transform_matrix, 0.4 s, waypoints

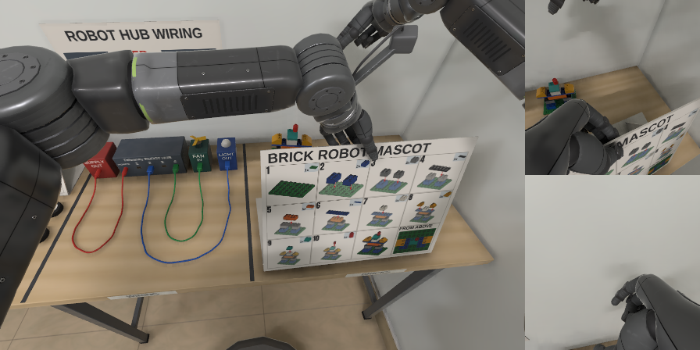R 654 -281 371, 32 56 -76, 87 -50 0, 40, tips 15 9 124, 15 84 125, 6 44 74, -10 40 66, -22 39 60. L 393 -270 273, -35 -56 -75, -94 20 29, 0, tips 16 -40 124, 21 -53 126, 5 -51 124, -12 -48 121, -28 -50 110. Base. Head -9 45. Camera 97 -16 574, 66 -11 -74, -16 -99 1
right matrix: 0.382 0.866 0.322 0.654 0.663 -0.500 0.558 -0.281 0.644 0.000 -0.765 0.371; gripper: 0.040; thumb: 0.015 0.009 0.124; index: 0.015 0.084 0.125; middle: 0.006 0.044 0.074; ring: -0.010 0.040 0.066; little: -0.022 0.039 0.060
left matrix: 0.009 -0.935 -0.353 0.393 -0.805 0.203 -0.557 -0.270 0.593 0.290 -0.751 0.273; gripper: 0.000; thumb: 0.016 -0.040 0.124; index: 0.021 -0.053 0.126; middle: 0.005 -0.051 0.124; ring: -0.012 -0.048 0.121; little: -0.028 -0.050 0.110
base: 0.000 0.000 0.000
head: -0.158 0.784

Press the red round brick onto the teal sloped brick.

right matrix: 0.382 0.866 0.323 0.653 0.662 -0.500 0.558 -0.281 0.645 0.001 -0.765 0.371; thumb: 0.016 0.009 0.124; middle: 0.007 0.044 0.074
left matrix: 0.034 -0.942 -0.334 0.415 -0.808 0.171 -0.564 -0.272 0.588 0.289 -0.756 0.257; thumb: 0.021 -0.079 0.101; index: 0.018 -0.029 0.113; middle: 0.005 -0.040 0.118; ring: -0.011 -0.044 0.119
base: 0.000 -0.001 0.000
head: -0.157 0.783
